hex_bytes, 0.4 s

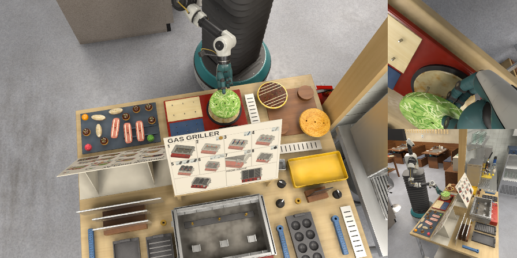R 107 1452 761, 12 14 -98, -4 99 13, 9, tips 15 34 123, 24 58 124, 6 58 124, -10 43 56, -22 42 51. Base. Camera 1538, -2 93 37, 100 2 0

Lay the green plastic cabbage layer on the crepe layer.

82080A7F8800800800FFF7EC80A7F48008008007FC80480F800800800800800800800800800
